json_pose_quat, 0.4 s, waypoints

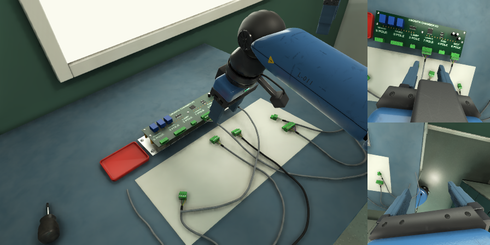R 644 -104 175, 1 0 -100, 52 -86 0, 94. L 591 261 71, 36 7 -93, 20 -98 0, 49. Camera 206 530 459, 69 -29 -67, -46 -88 -9
{"right": {"position": [0.644, -0.104, 0.175], "rotation": [0.000, -0.963, -0.269, -0.005], "gripper": 0.094}, "left": {"position": [0.591, 0.261, 0.071], "rotation": [0.018, -0.978, -0.099, -0.184], "gripper": 0.049}}

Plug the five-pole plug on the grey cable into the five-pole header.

{"right": {"position": [0.645, -0.104, 0.175]}, "left": {"position": [0.569, 0.292, 0.050], "rotation": [0.020, -0.977, -0.105, -0.187]}}
